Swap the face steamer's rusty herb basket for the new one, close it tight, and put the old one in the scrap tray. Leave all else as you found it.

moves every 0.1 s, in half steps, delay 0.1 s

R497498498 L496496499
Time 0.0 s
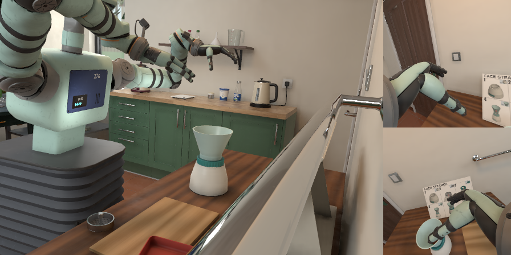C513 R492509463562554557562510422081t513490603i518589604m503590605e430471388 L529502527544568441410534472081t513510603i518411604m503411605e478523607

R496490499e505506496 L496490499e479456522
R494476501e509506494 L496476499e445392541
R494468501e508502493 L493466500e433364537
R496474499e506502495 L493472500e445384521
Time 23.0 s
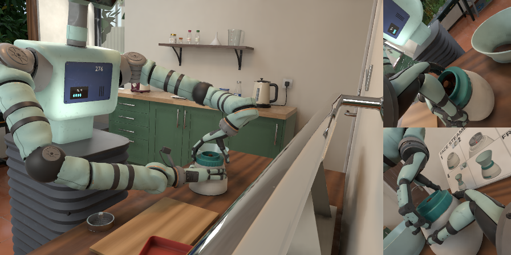C513 R518586481540512591591500459081t513487602i519594601m504599599e417564418 L519579482500600500597500476081t513518599i518403600m504412605e513531540

L498496499500486500500t500483505i500510504m500507501
L498496499500478500500t501468506i499520505m500512501
L500496500500468500500t501460503i499525505m500515501
Rt498539502i499476505m500488502 L499496502500458500500t502465501m500515500
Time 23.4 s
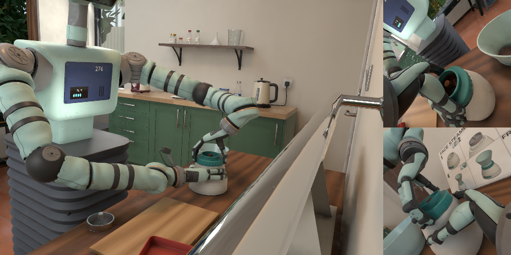C513 R518586481540512591591500459081t513487602i519594601m504599599e417564418 L519578482500600500600500492081t509508603i519413603m504414605e514532543

L497496500500440500500t506458501i498525504m499521498
L496496499498420499500t510459501m498522498e495530564
L496496499498404499500t511458501
L497498500500394500500t510457501i497523503m499519499
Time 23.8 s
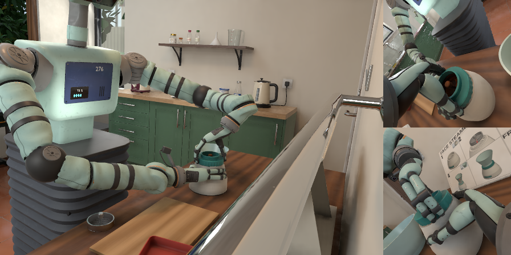C513 R518586481540512591592500460081t513487602i519594601m504599599e417564417 L520578482500600501589500546081t511510603i518414605m503417605e513536556

L496498502500390500500
L496498502498388499500
L494500501498388499500e480506570
L493500500498390499500
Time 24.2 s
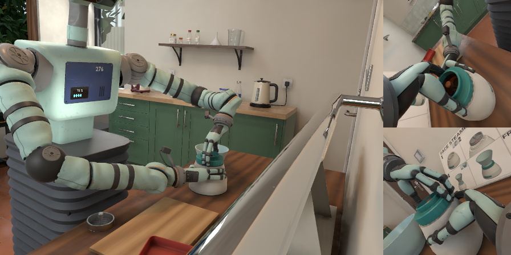C513 R518586481540512591592500460081t513487602i519594601m504599599e417564417 L520578482500600502525498597081t513511603i517414605m502417605e509538574

L491500498497392500500t504455501i499522503m501517499
L490500497497392500500e491518506
L491502496498390499500
L494502495498388499500
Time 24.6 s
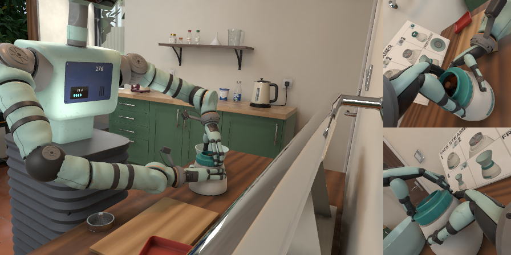C513 R518586481540512591591500459081t513487602i519594601m504599599e417564417 L520577483499600501446499584081t510511603i516414605m501416605e508540576

L494500495500388497500t504455501i501525503
L494500495501390498500
L495500494501396498500
L495500494502406497500
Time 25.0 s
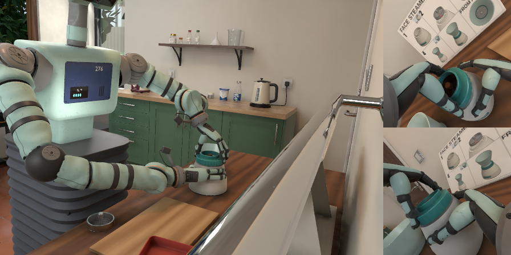C513 R518586481540512591591500459081t513487602i519594601m504599599e417564418 L520577483498600499402498517081t506510603i517413605m502415605e509545560

L495500494504436495500t509456501e512482434
L498500493502472497500e511480466
Lt512456502m501520499
hold
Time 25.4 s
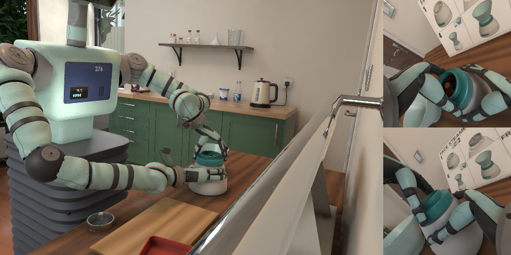C513 R518586481541512591591500459081t513487602i519594601m504599599e417564418 L520577483499600499401499488081t505510603i517413605m502415605e510542553

Lt512458502i499525503m501519499
L497502498t505480504i499512502m501509500
L497502500t498500500i501500500m501500500e503494500
Rt499539502m500487503 L499502502502502497500t498501499i501500500m500499500e506488499
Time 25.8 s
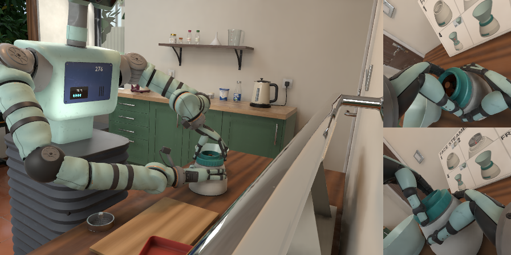C513 R518586481541512591591500459081t513487602i519594601m504599599e416564418 L519577483499600499401499488081t507511602i516412604m501414605e511542553

Lt499501499i501499500m500499500e506488499
Lt500501499i500499500m500498500
L499500502502504501500t500501499i500498500m500497500
L499502502502506501500t502506497i500493496m501491496
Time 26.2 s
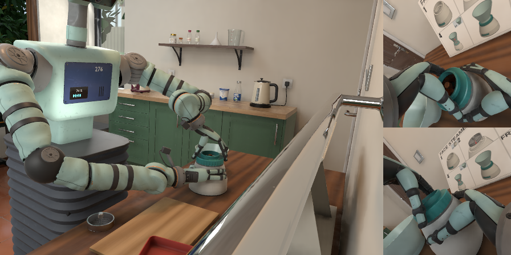C513 R518586480541512591591500459081t514487602i519594601m504599599e416564418 L520578483500600499401500489081t505515600i517408603m501412605e511540553

L499500502501510498500t503507496i501493495
L497498500501526498500t504506496i501494495m502494497
L497498500500542500500t502501500m501498499
L499498502499566502500t502498503i501500499
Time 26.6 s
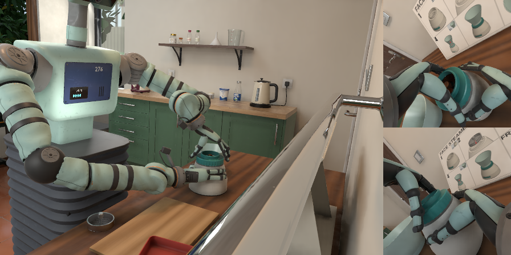C513 R518586480541512591591500459081t514487602i519594601m504599599e416564418 L519578483500600500400500503081t509521597i518403600m503404602e511542556

L500498503499592502500t503497502i500501501
L500498503500606500500t504498501i500502502
L499498502498610499500
L499496502497612500500t501499500
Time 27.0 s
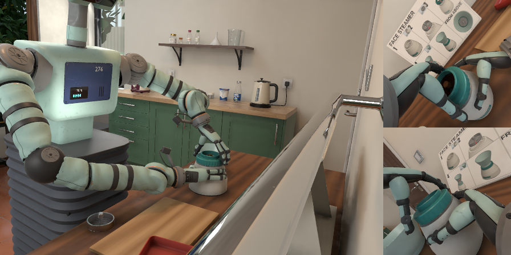C513 R518586481541512591591500459081t514487602i519594601m504599599e416564418 L519578483499600501425499566081t512518600i518403600m503404602e509541570

L500496503497612500500i500501500
L502496501499610502500e504482508
L502496501499608502500
L500496500498610503500
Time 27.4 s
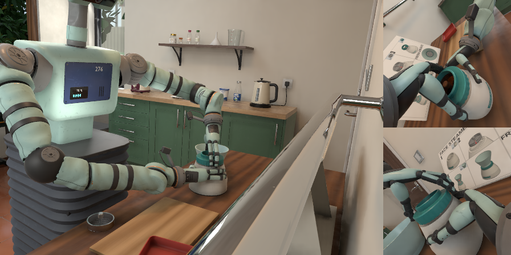C513 R518586481541512591591500459081t514487602i519594601m504599599e416564418 L520578483501600501509499600081t513517600i518404600m503404602e509535577

L498496499499610504500
L498496499500610503500
L497496500500612503500
L497496500502612501500
